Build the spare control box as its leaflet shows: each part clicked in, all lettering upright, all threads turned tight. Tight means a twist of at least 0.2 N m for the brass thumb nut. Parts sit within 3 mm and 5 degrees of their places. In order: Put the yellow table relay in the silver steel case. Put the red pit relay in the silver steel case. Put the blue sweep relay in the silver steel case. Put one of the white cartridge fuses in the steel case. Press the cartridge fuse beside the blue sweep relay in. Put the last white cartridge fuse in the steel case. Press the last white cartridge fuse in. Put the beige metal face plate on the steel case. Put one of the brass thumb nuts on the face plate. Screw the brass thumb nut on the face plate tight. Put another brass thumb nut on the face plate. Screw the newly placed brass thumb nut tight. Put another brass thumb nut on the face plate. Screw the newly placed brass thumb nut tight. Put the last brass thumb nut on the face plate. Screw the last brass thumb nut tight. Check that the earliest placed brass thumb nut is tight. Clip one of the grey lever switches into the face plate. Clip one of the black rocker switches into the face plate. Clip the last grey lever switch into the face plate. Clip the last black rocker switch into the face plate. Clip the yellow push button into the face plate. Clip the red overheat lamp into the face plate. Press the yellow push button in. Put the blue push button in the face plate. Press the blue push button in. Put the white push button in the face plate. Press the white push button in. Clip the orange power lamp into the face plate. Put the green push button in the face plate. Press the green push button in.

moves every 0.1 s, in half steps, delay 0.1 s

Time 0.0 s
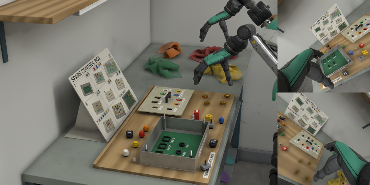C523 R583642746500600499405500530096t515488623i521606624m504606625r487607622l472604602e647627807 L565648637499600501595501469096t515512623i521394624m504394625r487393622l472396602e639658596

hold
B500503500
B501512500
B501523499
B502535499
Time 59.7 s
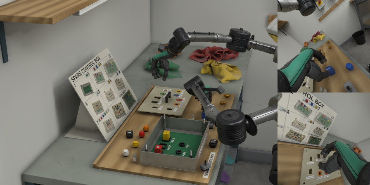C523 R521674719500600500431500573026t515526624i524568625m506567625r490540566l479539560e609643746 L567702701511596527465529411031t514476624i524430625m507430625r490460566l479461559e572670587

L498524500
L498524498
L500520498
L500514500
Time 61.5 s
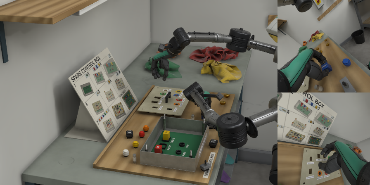C523 R521674719500600500431500573026t515526624i524568625m506567625r490540566l479539560e609643746 L567708701511596527465529411020t515471624i524437625m506437625r490460565l479461559e573673587

L500492500i499505499r500500497l501499497
L500480500
L495462493500494500500r500500497l500500498
L486442478500484500500r500500497l500500498e504466471
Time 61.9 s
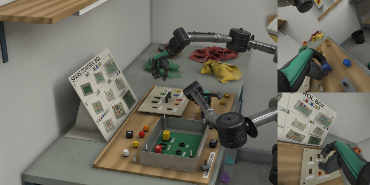C523 R521674719500600500431500573026t515526624i524568625m506567625r490540566l479539560e609643746 L567706701511596527465529411019t515471624i523437625m506437625r490459561l479460555e572672587

L469434457500470500500e516456446
L454442434500454500500i500506498r500499497l500499498
L445456419500442500500
L440470414500438500500
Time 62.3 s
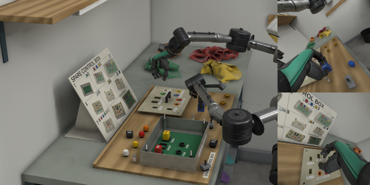C523 R521674719500600500431500573026t515526624i524568625m506567625r490540566l479539560e609643746 L560694692505596529485529405019t515471624i524438625m506437625r491459558l479460553e576664576

L438478414500436500500i499505499r499499499l500499499
L438484414500436500500
L438492414498436500500
L436496415498434500500
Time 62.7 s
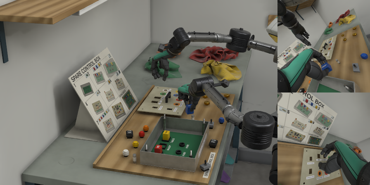C523 R521674719500600500431500573026t515526624i524568625m506567625r490540566l479539560e609643746 L546689673491595528530530410018t515471624i524438625m506437625r490458556l478458551e588659560

L436500413500434498500
L436506413500434498500
L437516417498434500500
L437524419498436500500
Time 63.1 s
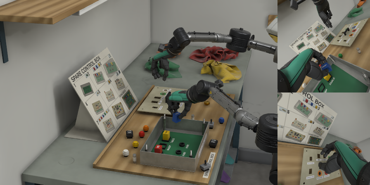C523 R521674719500600500431500573026t515526624i524568625m506567625r490540566l479539560e609643746 L531689654479596521570529435018t515471624i524438626m506437625r490458556l478458551e596658552

L446534431498446500500e502498498
L462544450498462500500e496500503
L478544470498476500500
L491536487
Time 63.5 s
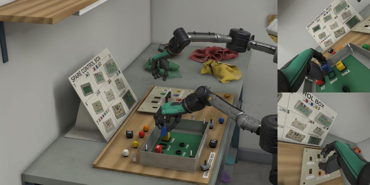C523 R521674719500600500431500573026t515526624i524568625m506567625r490540566l479539560e609643746 L519696639472595511589530467018t515471624i524438626m506437625r490458556l478458551e598658551

L500520498
L500508500
hold
hold
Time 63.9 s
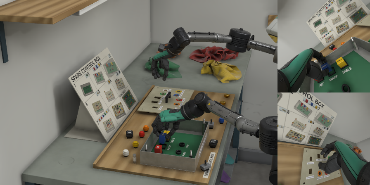C523 R521674719500600500431500573026t515526624i524568625m506567625r490540566l479539560e609643746 L518701637472596509591530471018t515471624i524438626m506437625r490458556l478458551e597659551

hold
L502502502497500496500
L502504502496500493500
L500504500
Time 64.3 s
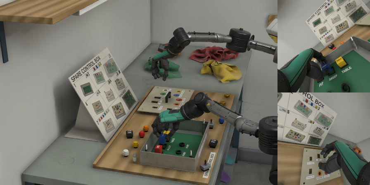C523 R521674719500600500431500573026t515526624i524568625m506567625r490540566l479539560e609643746 L518702637474596508591527470018t515471624i524438626m506437625r490458556l478458551e597659552

L500506498
L500508500500500498500
L500506500
L502506500
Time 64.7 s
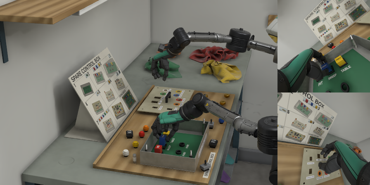C523 R521674719500600500431500573026t515526624i524568625m506567625r490540566l479539560e609643746 L518703637476597507592525470018t515471624i524438626m506437625r490458556l478458551e596660552

L502506500
hold
L500502502
hold
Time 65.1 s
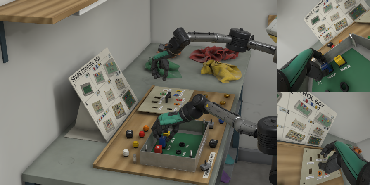C523 R521674719500600500431500573026t515526624i524568625m506567625r490540566l479539560e609643746 L518704637476597507592525470018t515471624i524438626m506437625r490458556l478458551e596660552

hold
hold
L500500500t501480494i498510497m500509497r500499501l500500501
L498500498497500496500t503468486i497517493m499515493
L498502498497502495500t504463483i497520492m499517492r500499500
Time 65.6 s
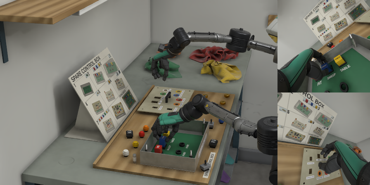C523 R521674719500600500431500573026t515526624i524568625m506567625r490540566l479539560e609643746 L518704637476597507592525470017t514470624i523438625m506438625r490458557l478458552e596660552

L496506499t505462482i497520492m499518492
L496512499499500496500l500500499
L497522496499500496500r500500499
L495528497499500496500
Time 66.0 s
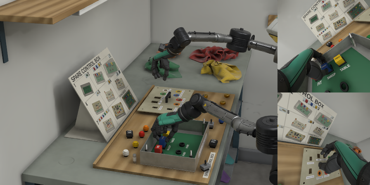C523 R521673719500600500431500573026t515526624i524568625m506567625r490540566l479539560e609643746 L518705637479598506593522469016t514469624i522439625m507438625r490457557l478458551e595660553

L497534496
L497538496
L495536497
hold
